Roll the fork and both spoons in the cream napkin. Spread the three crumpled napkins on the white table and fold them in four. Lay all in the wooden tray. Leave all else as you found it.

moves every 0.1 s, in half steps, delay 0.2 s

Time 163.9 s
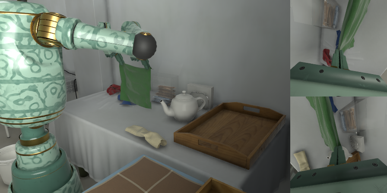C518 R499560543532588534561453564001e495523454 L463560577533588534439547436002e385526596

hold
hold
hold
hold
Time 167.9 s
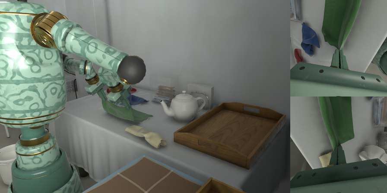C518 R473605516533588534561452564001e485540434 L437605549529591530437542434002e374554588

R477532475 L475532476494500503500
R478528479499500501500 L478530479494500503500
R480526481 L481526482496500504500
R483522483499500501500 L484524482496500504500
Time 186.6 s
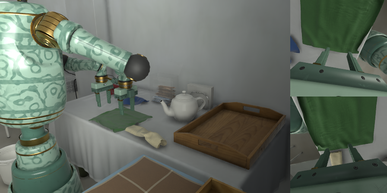C518 R473609517500600500569500572052e489541447 L438609548500600500431500428051e375555586

R535488542 L539486540
R535488539501500499494 L538486539500500500494
R532490536 L535488536500500500500
R528492532499500499493 L533490532501500499495
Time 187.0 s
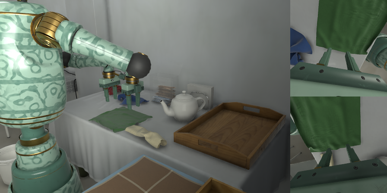C518 R480606526499600500569501572040e490540455 L446607557500600500431500428039e379551586

R522492526 L527492526
R516494521501500499494 L520494522501500499494
R512496514 L513494515
R506498508 L507496507
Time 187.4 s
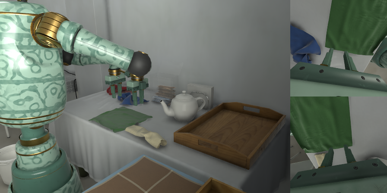C518 R486605533500600499569501572027e490540461 L453605564500600500431500428028e383547584

R503498503
L500500500500500500500
hold
hold
R503506503 L503506503
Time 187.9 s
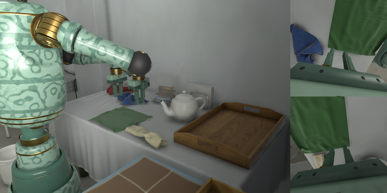C518 R487604534500600500569500572028e490540463 L455604565500600500431500428028e385546584

R506514506500500500497 L507514504500500500497
R511524508 L513524507
R517532511 L517534511
R517538514 L519542512
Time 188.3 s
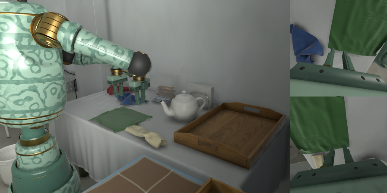C518 R488606535500600500569500572025e490541463 L455606566500600500431500428025e385547583

R519540515500500500497 L520544511501500499497
R516538512 L517540511
R511536508 L511536508
R506532506 L507532507
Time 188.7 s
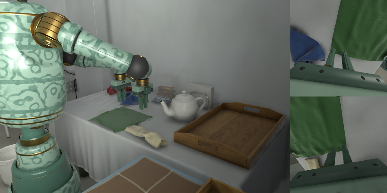C518 R492614537499600500569501572022e487544467 L460614568500600500431500428022e389547577

R504526504 L504528504
R500522503 L503522503
R501520501 L501520501
R500514500 L501516501
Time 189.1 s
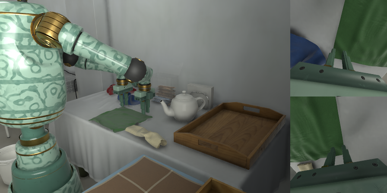C518 R494621539499600500569501572022e485547470 L461622570500600500431500428022e392547571

R500512500 L500514500
R500508500 L499510499
R499506501 L499508499
R499506499
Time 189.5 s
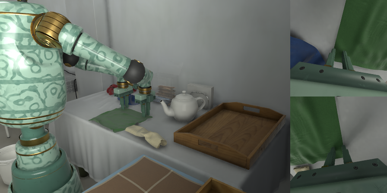C518 R494625539500600500569501572022e484549471 L462625570500600500431500428022e393547568

R499506499
hold
hold
R499506499500500500497 L500506500500500500497
hold
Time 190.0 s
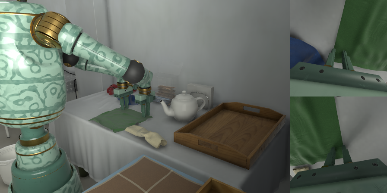C518 R494625539500600500569500572021e484549471 L462626570500600500431500428022e394547568

L500504500500500500497
hold
hold
hold
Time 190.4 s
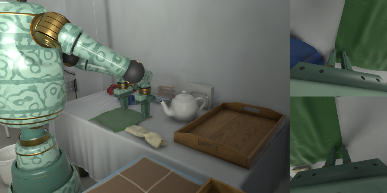C518 R494625539501600500569499572019e484549471 L462626570500600500431500428016e394546567

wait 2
L500504500500500500503
hold
L500504500499498499497
hold
L499504499500500500500
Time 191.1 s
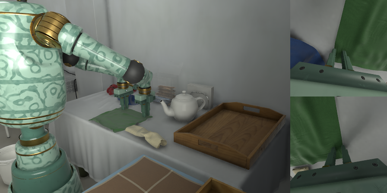C518 R494625539501600500569499572019e484549471 L462626570500600500430500428019e394546567

hold
hold
hold
L500504500500500500503
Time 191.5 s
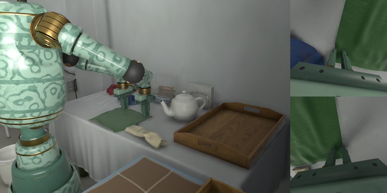C518 R494625539501600500569499572019e484549471 L462626570500600500431500428016e394547567

hold
hold
L497504500500500500497
hold
hold
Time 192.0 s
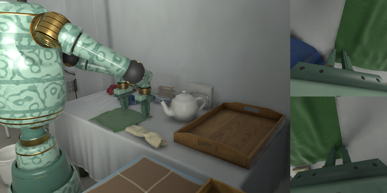C518 R494625539501600500569499572019e484549471 L462626570500600500431500428019e394546567

hold
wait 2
L500506500500500500503
hold
hold
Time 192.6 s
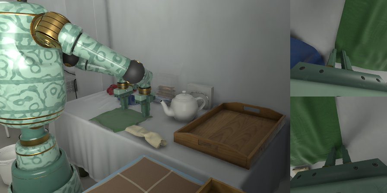C518 R494625539501600500569499572019e484549471 L462626570500600500431500428016e394547567

L497504500500498500497
hold
L500506500500500500500
hold
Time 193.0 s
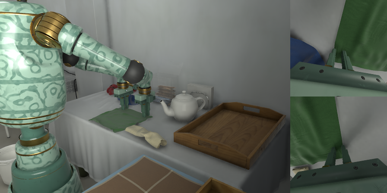C518 R494625539501600500569499572019e484549471 L462626570500600500431500428016e394547567

hold
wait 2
L499504501500500500503
hold
hold
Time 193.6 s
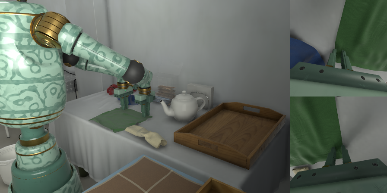C518 R494625539501600500569499572019e484549471 L462626570500600500431500428016e394546567

L497504500500500500497
hold
hold
hold
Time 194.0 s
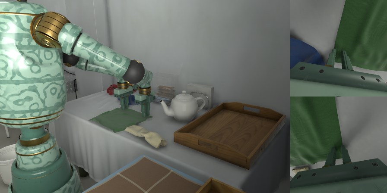C518 R494625539501600500569499572019e484549471 L462626570500600500431500428016e394547567

hold
hold
L500504500500500500503
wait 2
L499504501500500500497
hold
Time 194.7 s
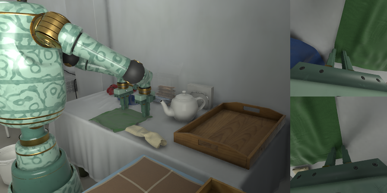C518 R494625539501600500569499572019e484549471 L462626570500600500431500428019e394546567

hold
R499506499499500501496 L499504501500498500497
hold
L499504501500500500500
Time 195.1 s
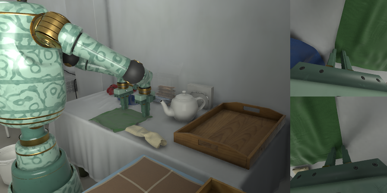C518 R494625539501600500569499572019e484549471 L462626570500600500430500428016e394546567

hold
hold
R499506499500500500496 L499504501500500500497
hold
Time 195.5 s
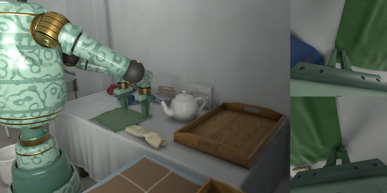C518 R494625539500600500569500572015e484549471 L462626570500600500431500428014e394546567

hold
R500506497499500501497 L497504500500500500497
R500506497499500501497
hold
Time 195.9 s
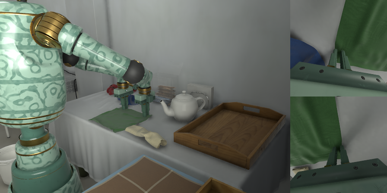C518 R494625539501600500569500572009e484549471 L462626570500600500431500428007e394546567

hold
R500506497500500500497 L499506501500500500497
hold
L497504500500500500507
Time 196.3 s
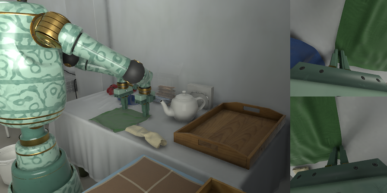C518 R494625540500600500569500572009e484549472 L462626570500600500431500428000e394547567

hold
hold
hold
L500506500499498501495
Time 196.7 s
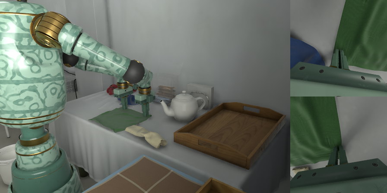C518 R494625539500600500569500573007e484549471 L462626570501600500431501428004e393547568

hold
L497504500500500500500
hold
hold
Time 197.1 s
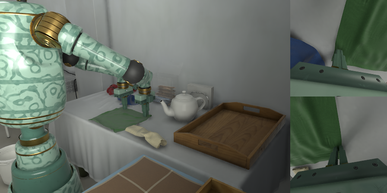C518 R494625539500600500569500573007e484549471 L462626570500600500431500428000e394546567

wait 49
R499500499500500500507 L499500499
R497496497500500500513 L499494499
R497490497 L500490500
R496486499500500500506 L497486500500500500516
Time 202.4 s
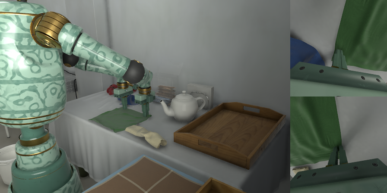C518 R494625539500600500569500573010e484549471 L462626570500600500431500428000e393547568

R494490497 L496490499
R493496496500500500505 L496496496500500500531
R493498496 L496498493
R494498494 L493500493
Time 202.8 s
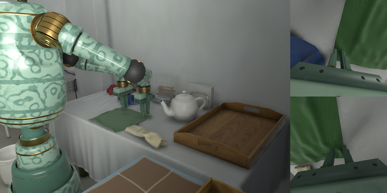C518 R493623539500600500569500573026e485548470 L462624570501600500431500428016e392547570

R496502496 L496502496
R497506500 L497506500
R499508501 L500508500
R500510500 L500510500
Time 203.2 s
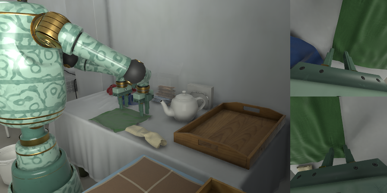C518 R492623538500600500569500572031e485548469 L461624569500600500431500428031e391549571

R499510499 L499508499
R499508499 L499506499
L500504500
hold
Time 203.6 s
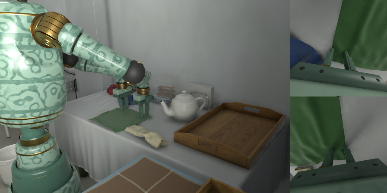C518 R492625538500600500569500573031e484549470 L461626569500600500431500428031e392549569

hold
R500504500499500501496 L500504500500500500495
hold
hold
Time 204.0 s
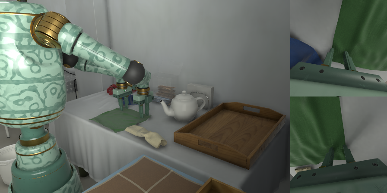C518 R492625538501600500569499573031e484549470 L461626569500600500431500428031e392548569

hold
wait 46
R499504499500500500495 L500504500500500500496
hold
hold
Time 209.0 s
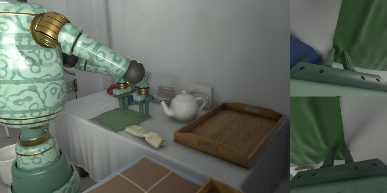C518 R492625538500600500569500573027e484549470 L461626569500600500431500428026e392548569

hold
R500504500499502501495 L499504501500498500495
hold
hold
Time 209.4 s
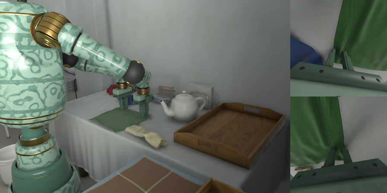C518 R492625538501600500569500572017e484549470 L461626569500600500431500428017e392548569

hold
R500504500500500500496 L499504501500500500496
hold
L500504503
hold
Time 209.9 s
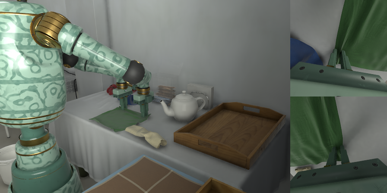C518 R492625539500600500569500572013e484549470 L461626569500600500431500428013e392548569

R500504500500500500496 L499504501500500500496
L499504501
hold
hold
